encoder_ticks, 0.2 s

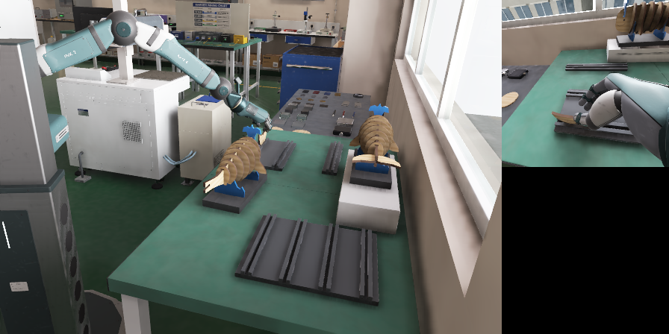R joints 75 57 71 3 66, 294 -746 96, 64 -28 -71, -54 -83 -16, 17, tips 15 31 124, 21 63 125, 4 63 125. Torso joints 649. Base. Camera -1119 -533 541, 91 -11 -40, -11 -99 3
2905,2699,2859,2085,2798,17,15,31,124,21,63,125,4,63,125,649,0,0,2048

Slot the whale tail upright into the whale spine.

2904,2701,2857,2084,2799,17,16,30,124,21,63,125,4,63,124,649,0,0,2048
